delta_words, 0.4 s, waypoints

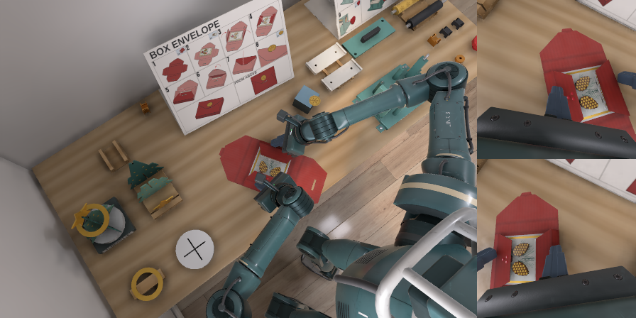R 114 1019 369, -51 86 9, 20 2 98, 0. L 62 1025 235, -40 83 39, 71 1 71, 0. Base. Camera 1871, 0 96 30, 100 0 0

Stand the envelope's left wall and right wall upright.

R left 4 down 9 near 10 tipaway 0 open 1 L down 2 tipaway 0 open 1 B500500500
